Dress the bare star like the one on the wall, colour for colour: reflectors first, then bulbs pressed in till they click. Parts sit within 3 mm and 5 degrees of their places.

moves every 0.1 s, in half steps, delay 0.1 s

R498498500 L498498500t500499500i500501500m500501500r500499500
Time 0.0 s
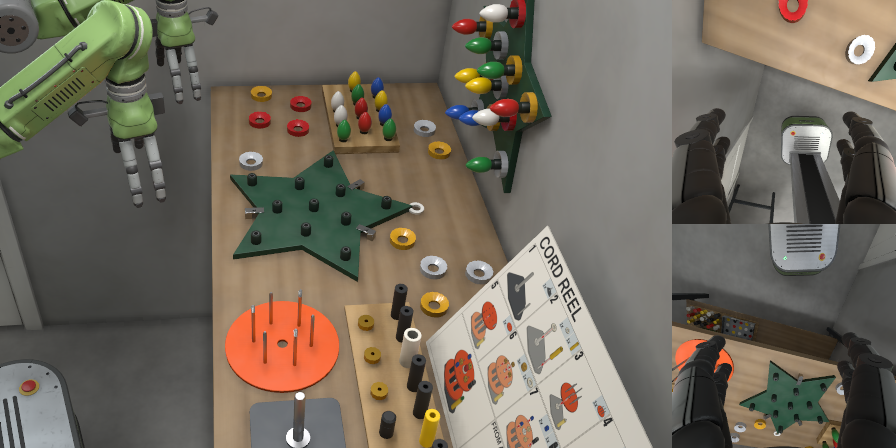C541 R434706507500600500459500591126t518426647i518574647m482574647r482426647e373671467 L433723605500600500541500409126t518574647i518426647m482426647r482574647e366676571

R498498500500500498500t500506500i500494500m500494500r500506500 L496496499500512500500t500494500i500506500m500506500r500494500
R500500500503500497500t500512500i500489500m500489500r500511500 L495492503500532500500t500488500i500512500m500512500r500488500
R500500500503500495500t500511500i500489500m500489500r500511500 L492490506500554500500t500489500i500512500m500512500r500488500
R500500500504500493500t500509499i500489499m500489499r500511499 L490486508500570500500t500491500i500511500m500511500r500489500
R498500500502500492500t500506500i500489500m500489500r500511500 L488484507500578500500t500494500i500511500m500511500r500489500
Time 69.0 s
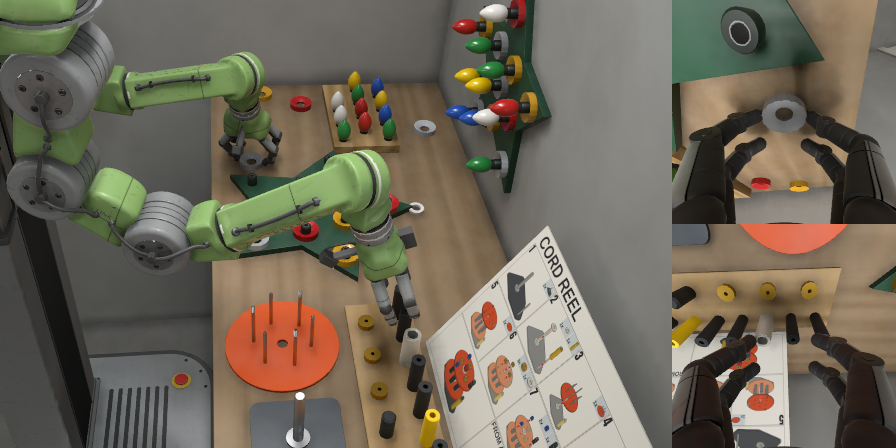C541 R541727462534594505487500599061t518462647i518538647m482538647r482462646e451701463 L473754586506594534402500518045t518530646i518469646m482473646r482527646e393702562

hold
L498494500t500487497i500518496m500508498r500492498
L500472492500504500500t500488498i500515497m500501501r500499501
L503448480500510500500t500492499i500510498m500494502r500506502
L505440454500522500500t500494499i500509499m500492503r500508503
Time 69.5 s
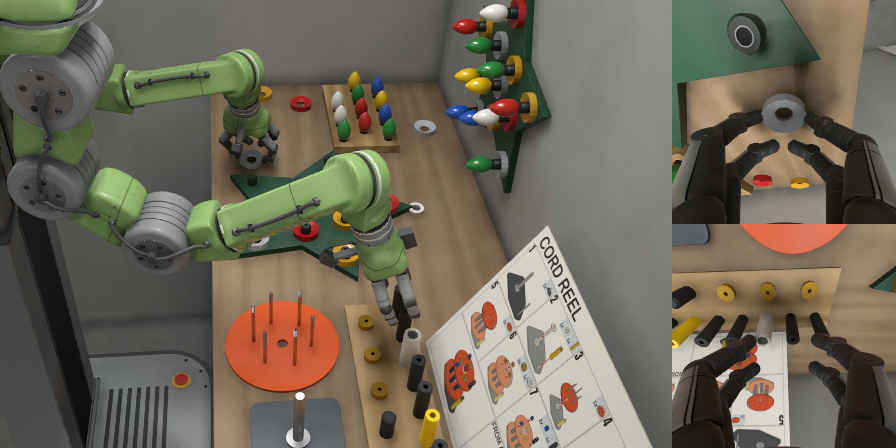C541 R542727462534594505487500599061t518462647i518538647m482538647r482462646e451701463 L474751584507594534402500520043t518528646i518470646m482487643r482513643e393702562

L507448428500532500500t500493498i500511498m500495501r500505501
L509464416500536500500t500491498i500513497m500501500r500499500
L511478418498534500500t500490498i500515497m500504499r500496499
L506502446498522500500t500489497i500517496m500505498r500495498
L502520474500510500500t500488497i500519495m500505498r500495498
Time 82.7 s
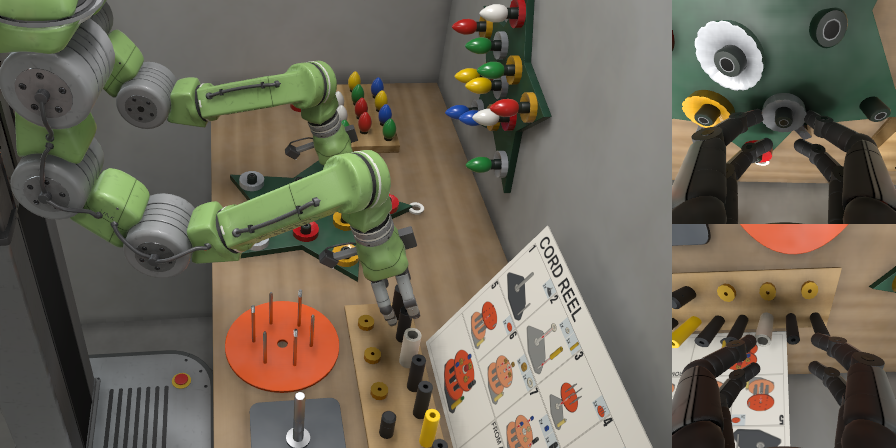C541 R541727462534594505487500599061t518462647i518538647m482538647r482462646e451701463 L524750557534594504486500599043t518529647i518470647m482479645r482520645e427706561

hold
Lt500496499i500505499
L498500500t500499500i500501500
Lt500501500i500499500m500499500r500501500
Lt500502500i500499500m500498500r500502500
L498498501t500503500i500498500m500497500r500503500
L498492501t500503500i500497500m500496500r500504500
L499470506t500507500i500492500m500487501r500513501
L499446514t500512499i500488499m500482501r500518501
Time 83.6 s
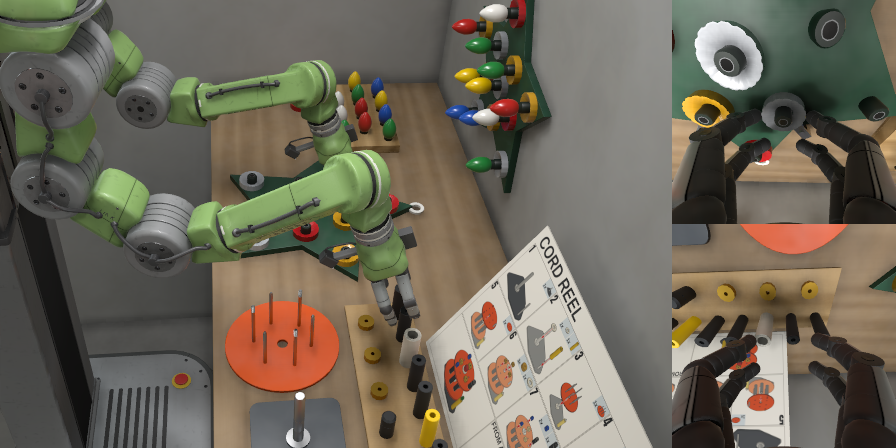C541 R541727462534594505487500599061t518462647i518538647m482538647r482463646e451701463 L523749557534594505486500599050t518533647i518467647m482476645r482524645e427706561

L497430538t500509499m500484501r500517501
L495432567i500495500m500490501r500511501
L493450591t500501500m500495500e510492517
L492472605e510498521
L489490610i500501500e507500522
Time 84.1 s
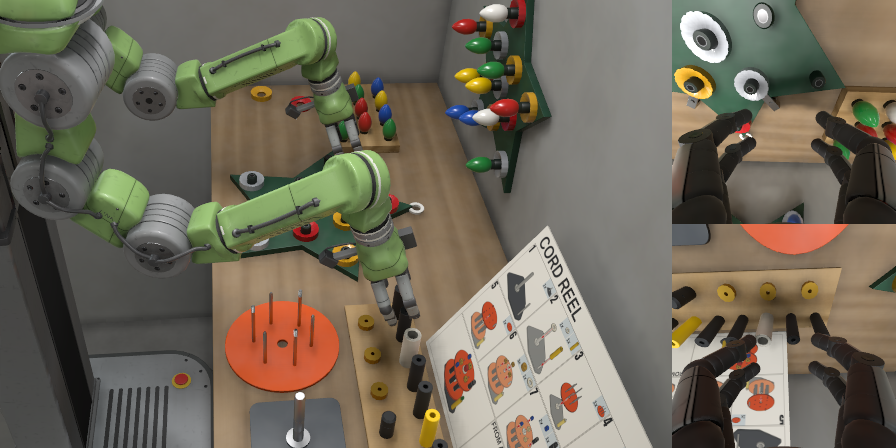C541 R541727462534594505487500599061t518462647i518538647m482538647r482463646e451702463 L523735572534594504487501599071t518543646i518456647m482458647r482542647e429703564

L484496611e503500523
Re502498500 L475500609e501504523
L467500607
L460500604
L456502601
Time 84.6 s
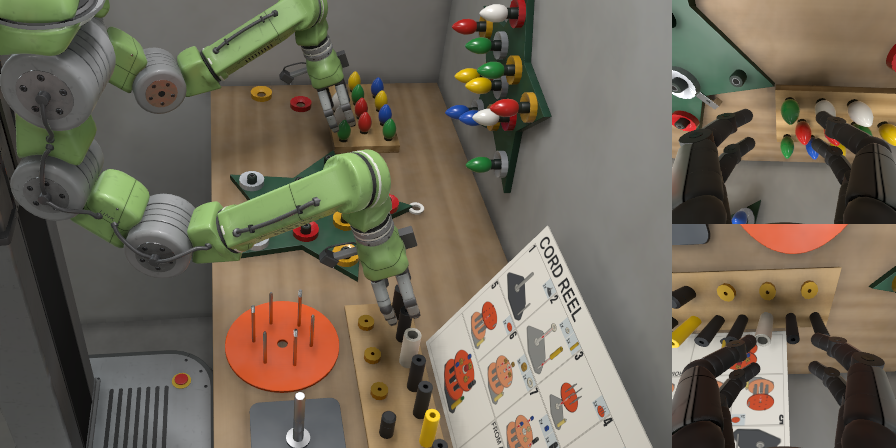C541 R541727462534594505487500599061t518462647i518538647m482538647r482463646e451702463 L517734600534594504487501599070t518543646i518457647m482457646r482542647e430703570

L454502602
L452502602
L452504600
L451512595
L457530587
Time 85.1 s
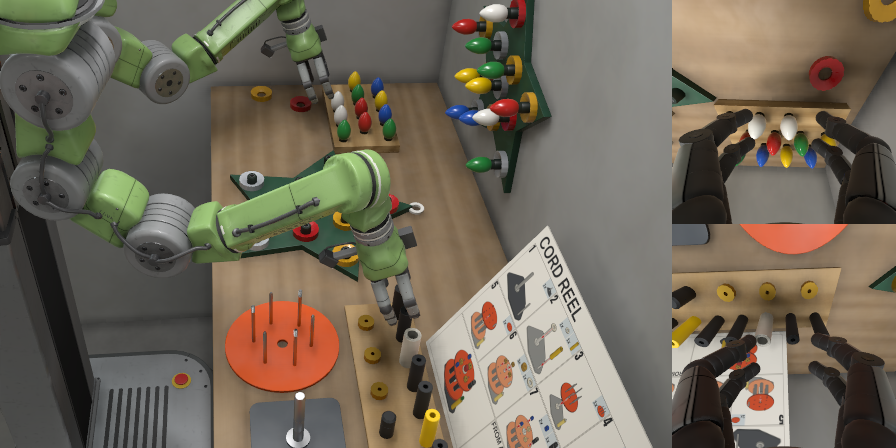C541 R541727462534594505487500599061t518462647i518538647m482538647r482462646e451702463 L507735624534594504487501599070t518543646i518457647m482457646r482542647e429703576

L463546571
L478546542
L491538514
L498522500
L499508496
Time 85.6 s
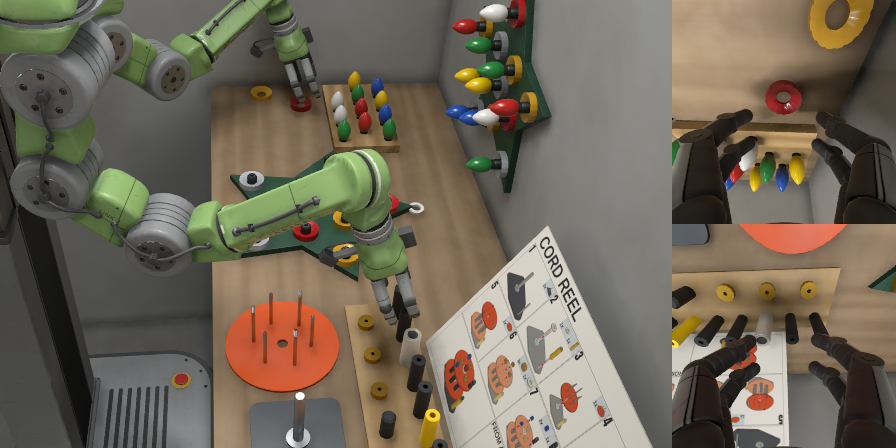C541 R541727462534594505487500599061t518462647i518538647m482538647r482462646e451702463 L500746639534594504487501599070t518543646i518457647m482457646r482542647e428705581

hold
hold
hold
L500520498t500497500i500503500m500503500r500497500
L501538496t500491500i500508500m500509500r500492500
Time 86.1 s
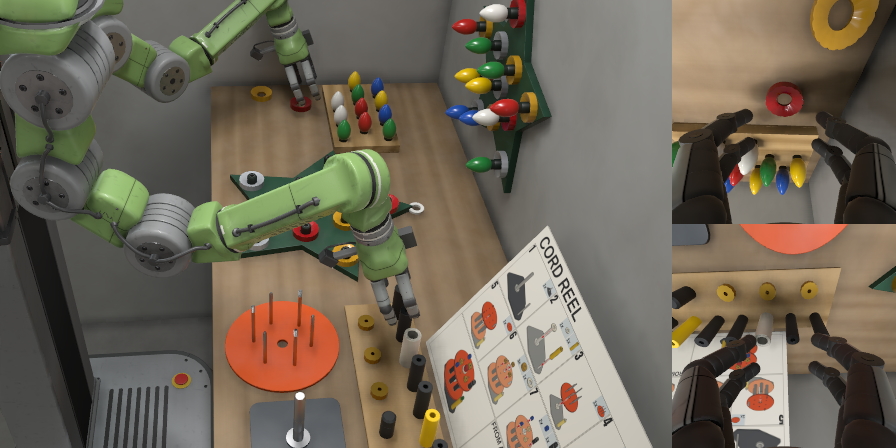C541 R541727462534594505487500599061t518462647i518538647m482538647r482462646e451702463 L500747639534594504486500599070t518543646i518457647m482457646r482542647e428705581

L501540496t500488500i500512500m500512500r500488500
L500526498t500488500i500512500m500512500r500488500
L498512500t500490500i500512500m500511500r500489500
Lt500496499i500506499m500506499r500494499
Lt500493498i500511497m500509497r500490497
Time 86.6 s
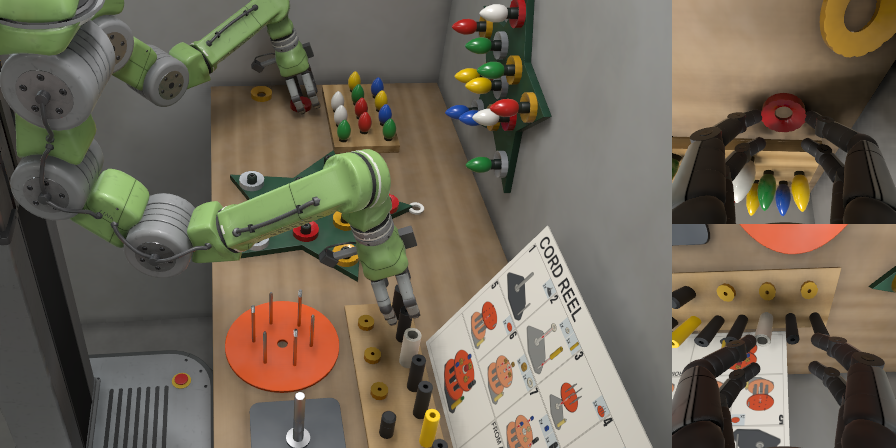C541 R541727462534594505487500599061t518462647i518538647m482538647r482462646e451702463 L500754639534594504486500599045t518530647i518468647m482472646r482528647e427707580

Lt500489497i500518495m500513496r500486496
Li500517496
L500494500t500486497i500519496m500510498r500490498
L501470496500498500500
L504442491500494500500t500490498i500514497m500498501r500502501
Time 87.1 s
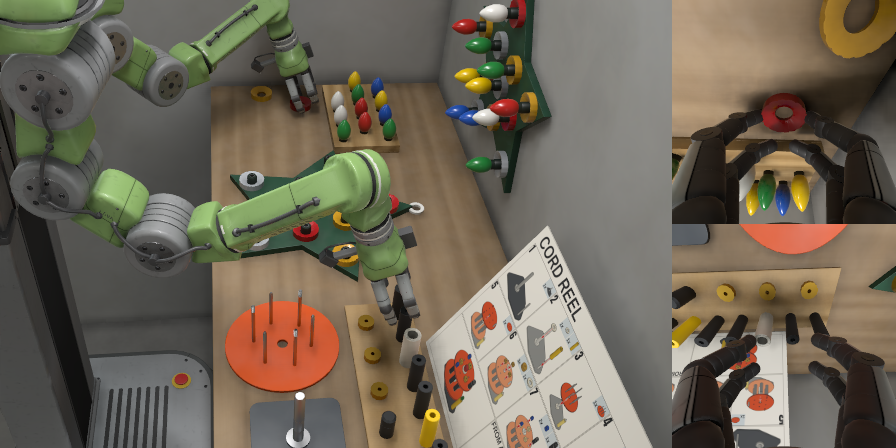C541 R541727462534594505487500599061t518462647i518538647m482538647r482462646e451702463 L500754639534594504486500599043t518529646i518470647m482486642r482513643e427707580

L513422472500484500500t500494499i500510498m500492503r500508502
L524420450500474500500t500493498i500512497m500494502r500507502
L535434430500466500500t500491498i500514497m500498501r500502501
L542456417500464500500t500489497i500515496m500503499r500498499
L546474406500462500500t500488497i500517496m500505498r500495498
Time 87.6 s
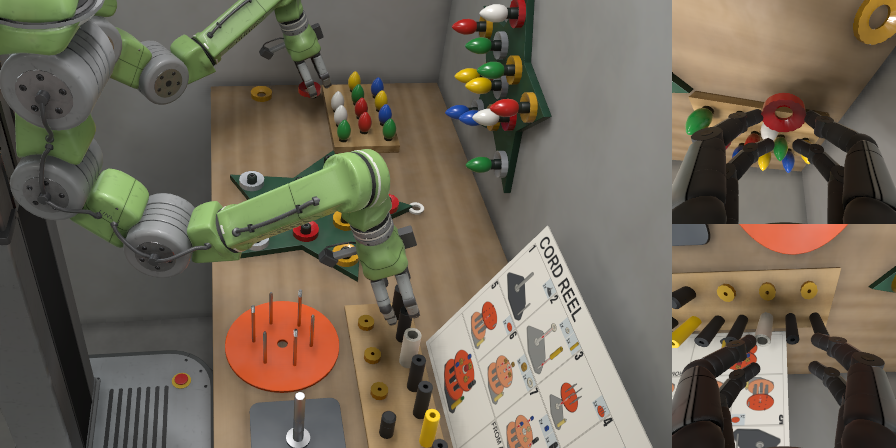C541 R541727462534594505487500599061t518462647i518538647m482538647r482462646e451702463 L505737630533594511470500595044t518529647i518470647m482481644r482518644e428703576

L548484400500462500500t500487497i500519495m500506498r500494498
Re502498500 L543488395498464500500t500486497e512498474
L531490392498466500500m500503499e510496474
L513488390499468498500i500520495e500496471
L493490388498470500500
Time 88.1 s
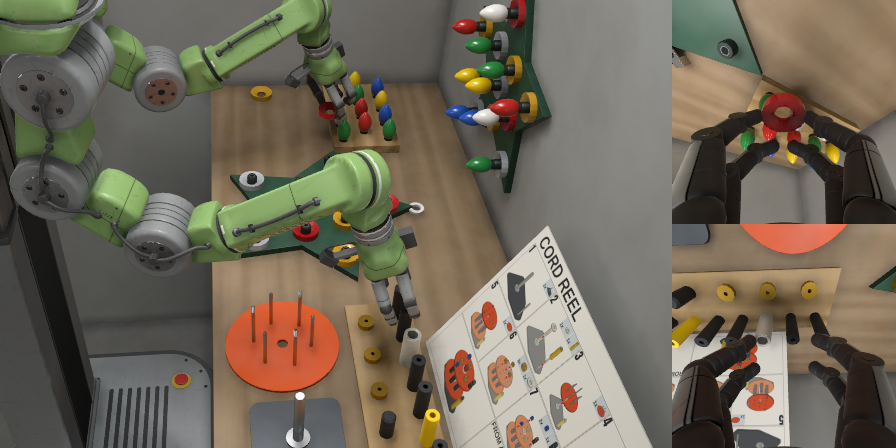C541 R542727462534594504487500599061t518462647i518538647m482538647r482462646e451701463 L516733602527594522438499579043t518528647i518470647m482488642r482512642e430702569

L474492389498470500500
L459494394498470500500t500488496i500519495m500499500r500501500
L447502399498470500500
L442514404498468500500t500488497i500518496m500499501
L449536420498470501500t500487497i500519495
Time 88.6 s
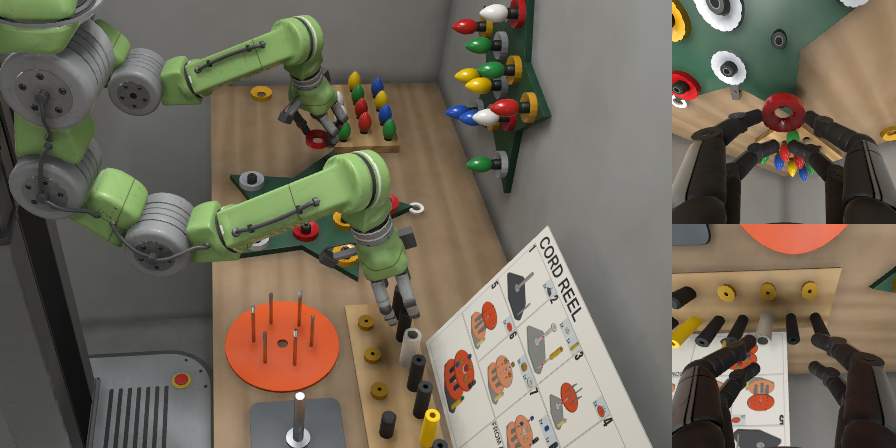C541 R541727462534594505487500599061t518462647i518538647m482538647r482462646e451701463 L508731574521594528420500560043t518529646i518470647m482487642r482512642e424700562

L459558439498476501500m500501500r500499500
L475560467498486501500
L488546489
L496526501t500488497i500518495m500499500r500501500
Lt500492498i500513497m500494502r500506502
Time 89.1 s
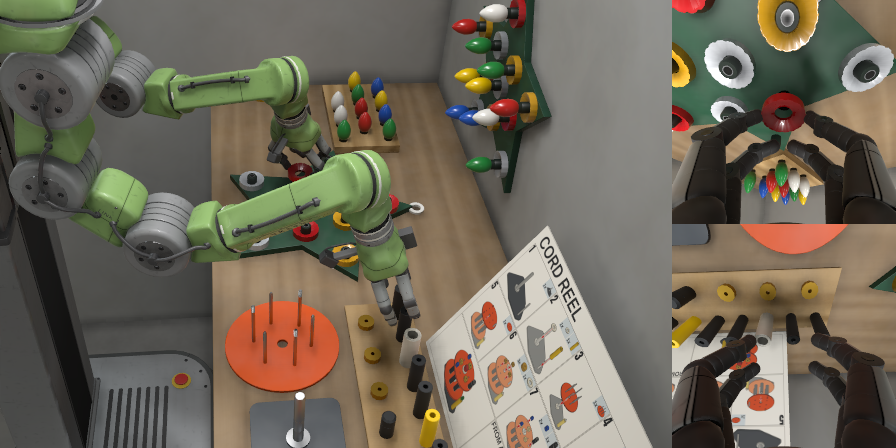C541 R542727462534594505487500599061t518462647i518538647m482538647r482462646e451701463 L501743564516594530412500547043t518528647i518470647m482488642r482512642e417701562

L498500500500500500500t500494499i500510498m500491503r500509503
L498498500
Lm500496501r500504501
Lt500493498
hold
L498502501
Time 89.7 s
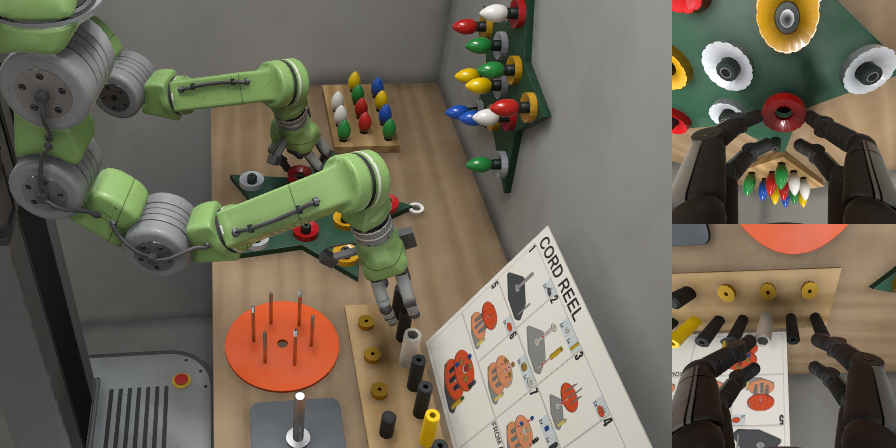C541 R541727462534594505487500599061t518462647i518538647m482538647r482462646e451701463 L501744564516594530412500547044t518529647i518469647m482480645r482520645e417701562

L496506501
L496514501
L498522500
L500526500
L498524500
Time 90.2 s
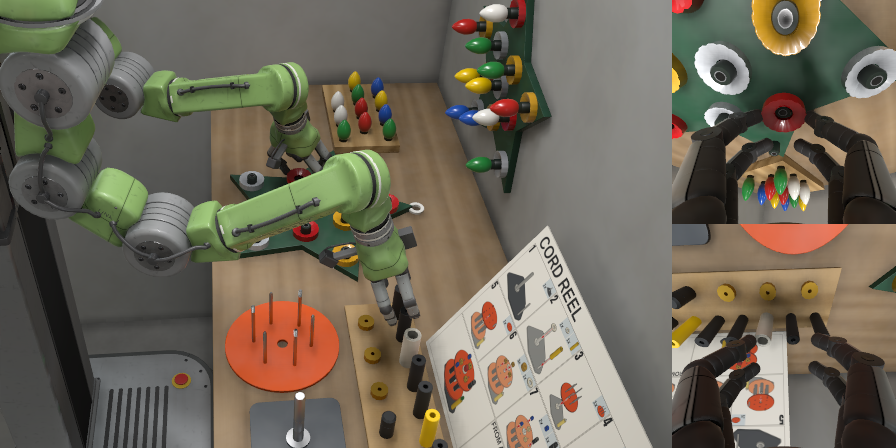C541 R541727462534594505487500599061t518462647i518538647m482538647r482462646e451701463 L501747564516594530412500547044t518529647i518469647m482480645r482520645e416702562

hold
L498504500
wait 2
L498500501t500495499i500507499
L498502500t500498500i500503500
Lt500501500i500499500
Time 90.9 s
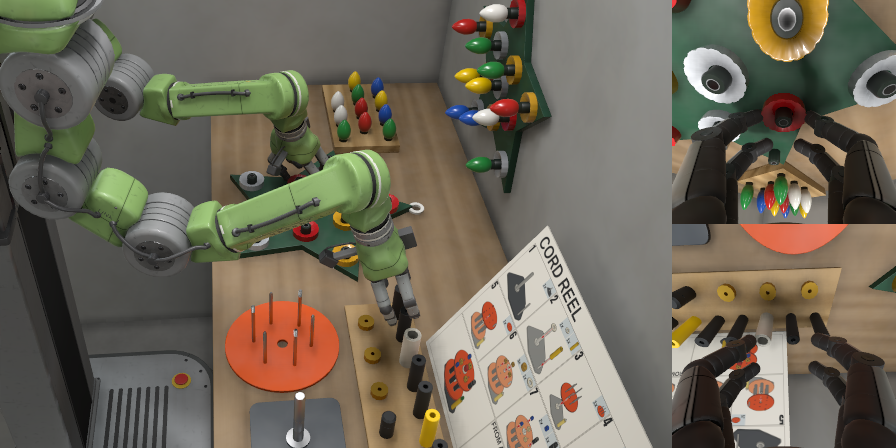C541 R541727462534594505487500599061t518462647i518538647m482538647r482462646e451701463 L501750564516594530412500547044t518529647i518469647m482480645r482520645e416703562

Lt500501500i500499500m500498500r500502500
L498498501t500502500i500498500m500497500r500503500
L498492501t500502500i500498500m500496500r500504500
L501468506500502500500t500505500i500494500m500492501r500508501
L505444513498504500500t500510500i500490500m500484501r500516501
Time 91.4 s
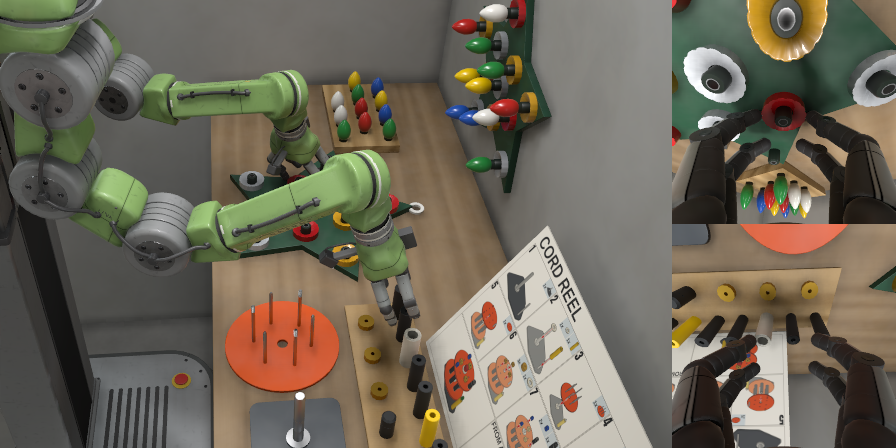C541 R541727462534594505487500599061t518462647i518538647m482538647r482462646e451701463 L501750564516594530412500547049t518532647i518467647m482477645r482523645e416703562

L520430538498510501500t500511499i500489499m500482501r500518501
L533432563497516503500t500507500i500494500e534490502
Re502500500 L541450588497520503500r500508500e544498506
Re502498500 L540472602497520503500e546502515
L534488609497520503500
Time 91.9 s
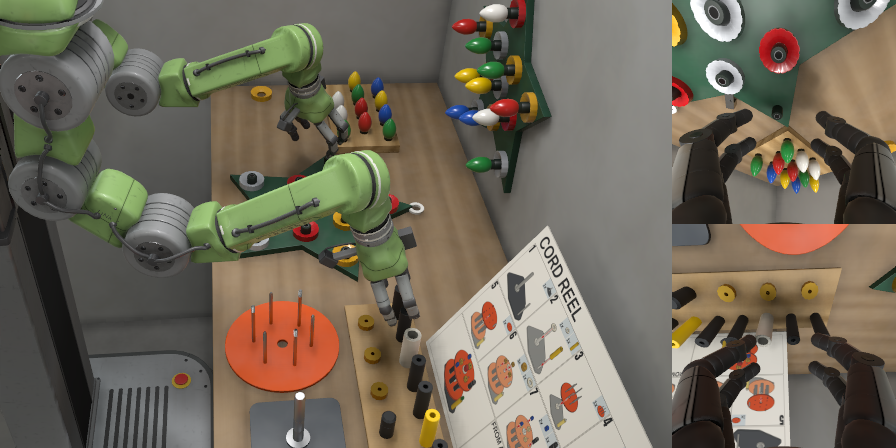C541 R541727462534594505487500599061t518462647i518538647m482538647r482462646e451701463 L508735578518595525419500558071t518543647i518457647m482458646r482542646e423700562

L523496612498520501500
L504500614498520501500
L484500613498520501500
L464500609498520501500
L449502605497520503500
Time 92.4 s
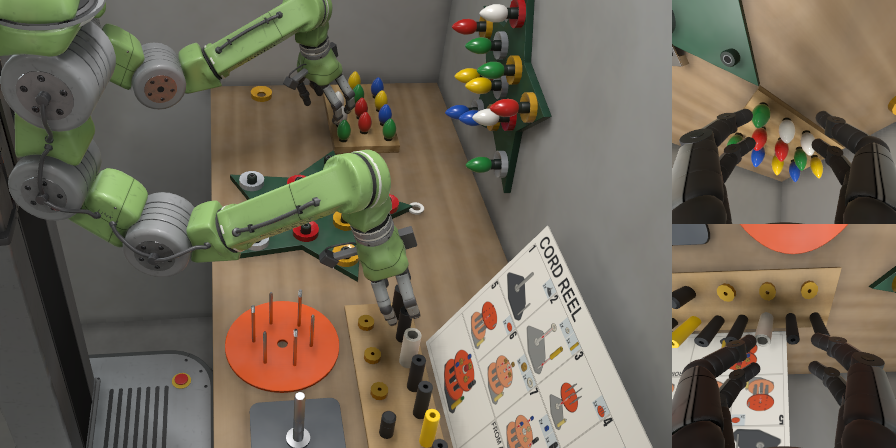C541 R542727462534594505487500599061t518462647i518538647m482538647r482463646e451701463 L511734604519596519429500571070t518543647i518457647m482458646r482543646e430700569

L436500598499520504500
L427502592499520504500
L419506582499522504500
L415514573499524504500
L420532560499522506500
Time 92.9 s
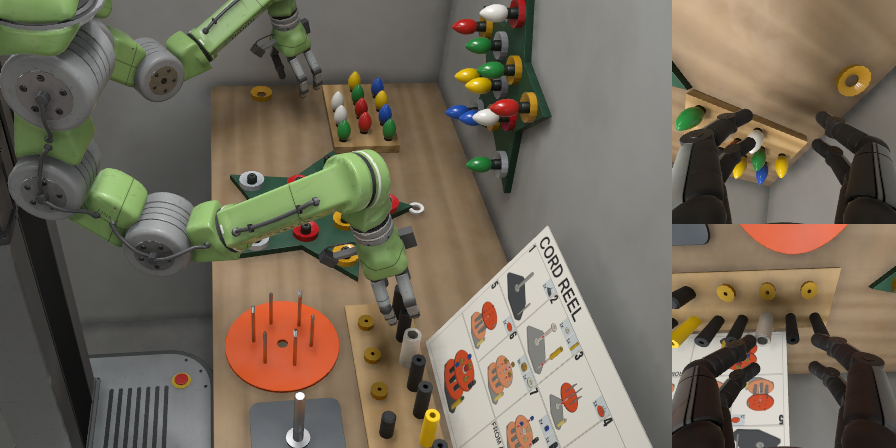C541 R541727462534594505487500599061t518462647i518538647m482538647r482462646e451701463 L493735630520597512445501584070t518543647i518457647m482458646r482543646e427701575

L430550545499520506500
L455552526499514504500
L479542512
L493524503
L499508498502500500500
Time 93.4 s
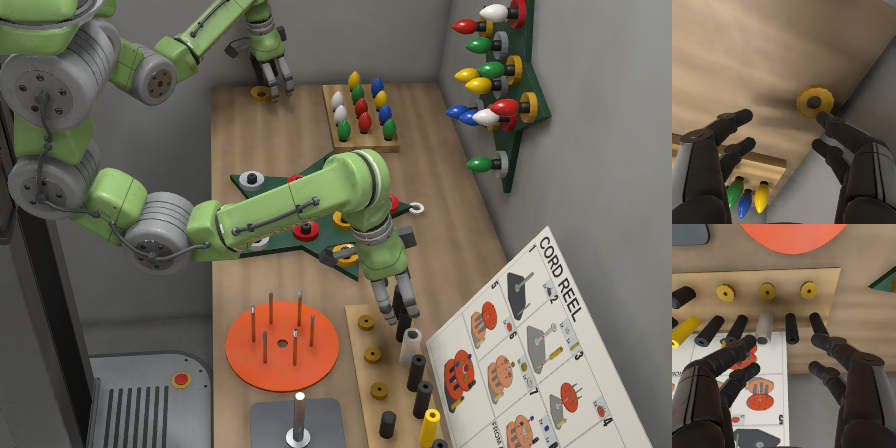C541 R541727462534594505487500599061t518462647i518538647m482538647r482462646e451701463 L481747639518598508456501590070t518543647i518457647m482458646r482543646e423704576

hold
hold
hold
L500518500
L502536500
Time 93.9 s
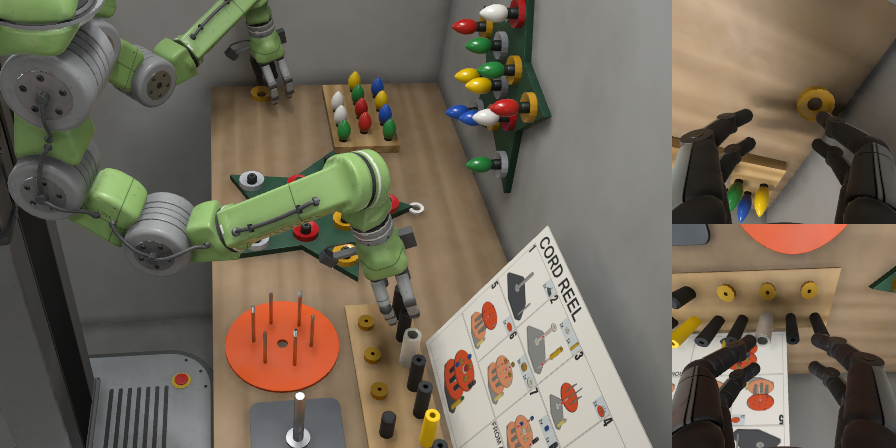C541 R541727462534594505487500599061t518462647i518538647m482538647r482462646e451701463 L481747639518598509456500590070t518543647i518457647m482458646r482543646e422705575

L500538500
L500524500
L508512492
L521502482
L531500472
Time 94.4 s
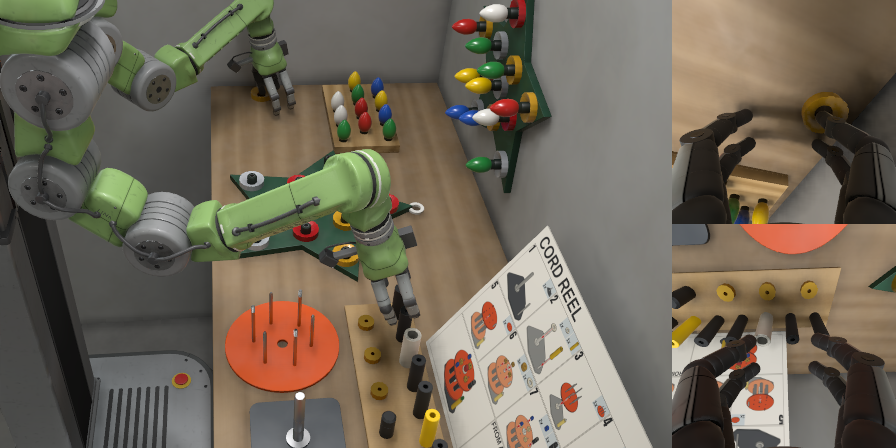C541 R541727462534594505487500599061t518462647i518538647m482538647r482462646e451701463 L482754638518598509456500590070t518543647i518457647m482458646r482543646e422707575

L538498468
L540498468
L537498472
L528498478
L516494485
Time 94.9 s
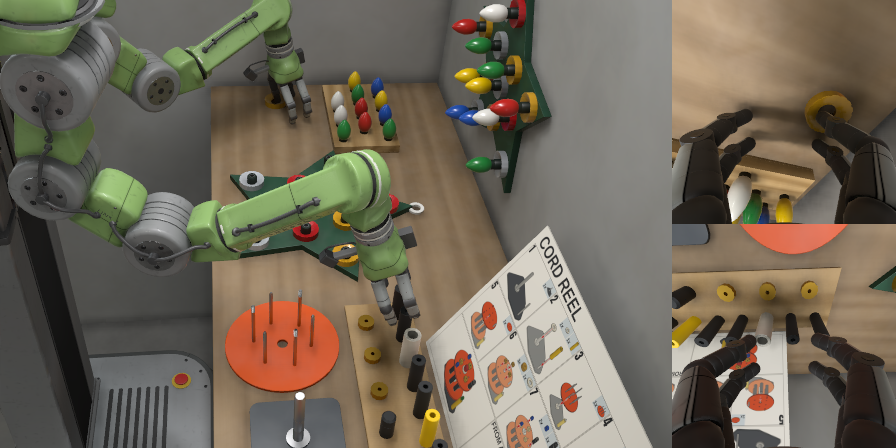C541 R541727462534594505487500599061t518462647i518538647m482538647r482462646e451701463 L492754631518598509456500590070t518543647i518457647m482458646r482543646e424706574

L505478495500502500500
L494460509500506500500
L483458531500516500500
L473470547500522500500
L474486543498520500500
